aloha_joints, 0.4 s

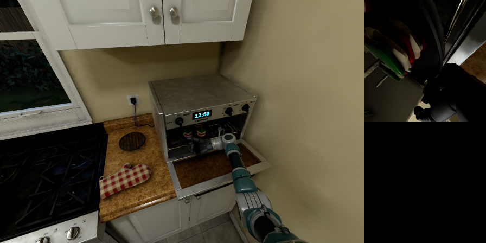R joints 33 21 5 53 88 -86 84, 645 -180 1071, 26 90 35, 19 31 -93, 0, tips 15 19 124, 22 32 89, 6 36 94, -9 33 89, -21 35 91. Torso joints 881. Base. Head -14 37. Camera 139 -26 1616, 77 -19 -61, -25 -97 0
[0.580, 0.361, 0.083, 0.924, 1.539, -1.503, 1.471, 0.00, 0.015, 0.019, 0.124, 0.022, 0.032, 0.089, 0.006, 0.036, 0.094, -0.009, 0.033, 0.089, -0.021, 0.035, 0.091, 0.881, 0.000, 0.000, 0.000, -0.248, 0.651]

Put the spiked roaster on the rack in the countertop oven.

[0.387, 0.363, 0.123, 1.202, 1.556, -1.492, 1.571, 0.00, 0.015, 0.019, 0.124, 0.017, 0.025, 0.089, 0.006, 0.036, 0.102, -0.009, 0.033, 0.096, -0.021, 0.038, 0.097, 0.881, 0.000, 0.000, 0.000, -0.247, 0.651]
